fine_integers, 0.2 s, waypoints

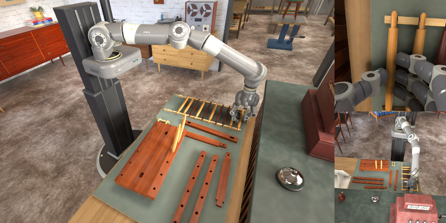R 775 234 840, 0 0 -100, -99 -12 0, 8, tips 0 -15 174, 30 16 177, 0 16 177, -30 16 178. Base. Camera 856 -586 1500, -45 63 -64, 83 55 -5
77519,23361,83957,23503,-20829,15,763,0,-1498,17431,3034,1574,17740,0,1595,17749,-3034,1563,17788,0,0,0

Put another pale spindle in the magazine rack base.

77519,23361,86957,23509,-20843,49,0,0,971,16104,3034,39,17107,0,127,17183,-3034,-83,17119,-11,-1,-4
